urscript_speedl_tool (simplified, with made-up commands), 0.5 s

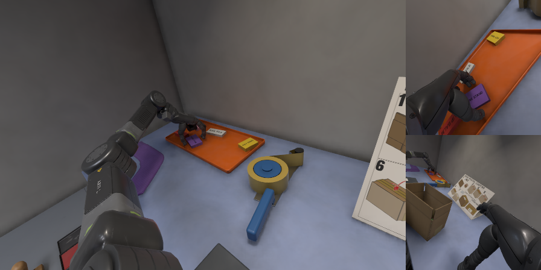R 421 196 -332, -18 91 37, 23 -33 92, 96, tips 14 -27 114, 21 121 114, 4 121 116, -13 122 112, -28 116 93. L -127 407 699, 0 100 0, -93 0 -37, 66, tips 15 -6 124, 24 -87 125, 6 -87 125, -10 -40 66, -21 -39 59. Base. Head 64 24. Camera 1235, -11 49 86, 98 21 0

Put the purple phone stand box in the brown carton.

right: speedl(in_tool([0.000, 0.000, 0.000, 0.00, 0.00, 0.00]), a=5)
right: rq_move(0)
right: set_thumb([0.000, 0.000, 0.000])
right: set_index([0.000, 0.000, 0.000])
right: set_middle([0.000, 0.000, 0.000])
right: set_ring([0.000, 0.000, 0.000])
right: set_little([0.000, 0.000, 0.000])
left: speedl(in_tool([0.000, 0.001, 0.013, 0.00, 0.00, 0.00]), a=5)
left: rq_move(117)
left: set_thumb([-0.001, -0.017, 0.000])
left: set_index([0.000, 0.018, 0.000])
left: set_middle([0.000, 0.015, 0.000])
left: set_ring([0.000, 0.000, 0.000])
left: set_little([0.000, 0.000, 0.000])
set_base([0.000, 0.000, 0.000])
set_head([0.00, 0.00])
